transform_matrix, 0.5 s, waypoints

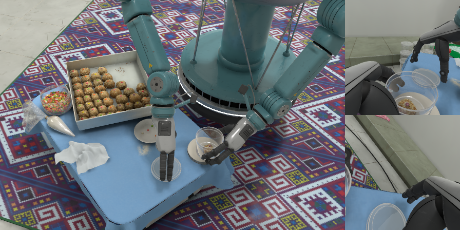R 522 -129 42, 2 1 -100, 97 26 2, 96, tips 15 -10 123, 21 104 125, 4 104 126. L 433 -22 41, -2 -71 -71, -100 4 0, 79, tips 15 0 124, 22 -94 125, 4 -94 125. Camera 1102 39 851, -67 -18 -72, -28 96 2
right matrix: -0.256 0.967 0.017 0.522 0.967 0.255 0.009 -0.129 0.004 0.018 -1.000 0.042; gripper: 0.096; thumb: 0.015 -0.010 0.123; index: 0.021 0.104 0.125; middle: 0.004 0.104 0.126
left matrix: -0.028 -0.999 -0.022 0.433 -0.706 0.036 -0.708 -0.022 0.708 -0.004 -0.706 0.041; gripper: 0.079; thumb: 0.015 0.000 0.124; index: 0.022 -0.094 0.125; middle: 0.004 -0.094 0.125

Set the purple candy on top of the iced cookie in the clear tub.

right matrix: -0.255 0.967 0.017 0.523 0.967 0.255 0.008 -0.130 0.003 0.018 -1.000 0.035; middle: 0.004 0.104 0.125
left matrix: -0.026 -0.999 -0.023 0.433 -0.693 0.035 -0.720 -0.022 0.721 -0.003 -0.693 0.041; index: 0.021 -0.094 0.125; middle: 0.004 -0.093 0.125
